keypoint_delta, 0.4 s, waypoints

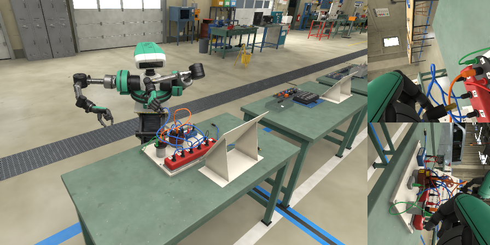R -453 738 1286, 44 64 -63, 87 -12 48, 15, tips 15 26 124, 15 69 125, 6 43 74, -10 40 66, -21 39 59. L -114 639 1292, 75 60 -29, 36 0 93, 1, tips 15 -35 124, 16 -57 125, 7 -45 62, -10 -43 56, -22 -41 51. Base. Camera 917, 2 48 88, 100 -4 0

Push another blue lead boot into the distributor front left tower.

R500501500497499498505498502t500500500i500500500m500501500r500501499l501500500 L500500499498500496501500504t503482494i503516494m500500500r500500500l501501501 B439550500
